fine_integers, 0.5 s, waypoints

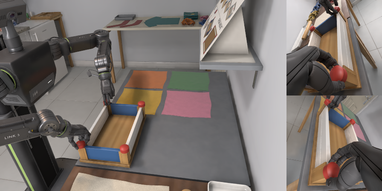R 394 -215 91, 2 0 -100, 49 87 1, 25, tips 7 17 104, 21 55 105, 4 56 104, -8 36 47, -19 35 42. L 394 91 92, -1 1 -100, -43 90 1, 26, tips 12 -17 104, 20 -56 105, 5 -55 104, -9 -36 47, -18 -35 43. Base. Camera 832 -811 713, -22 82 -52, 97 22 -7
39401,-21473,9127,7839,30233,65,2545,674,1736,10401,2054,5458,10458,366,5624,10395,-822,3646,4676,-1877,3531,4248,39384,9125,9173,6969,-30604,-161,2609,1227,-1719,10412,1985,-5643,10481,522,-5534,10400,-881,-3622,4679,-1840,-3497,4259,0,0,0

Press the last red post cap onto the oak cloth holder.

39662,-21588,9081,7909,30282,-23,1318,1228,2629,10301,1914,5203,10455,471,5331,10398,-823,3647,4631,-1858,3563,4259,39395,9176,9131,6927,-30519,-324,1295,1264,-2450,10312,1924,-5417,10480,508,-5371,10399,-890,-3637,4639,-1788,-3424,4351,-11,-6,0
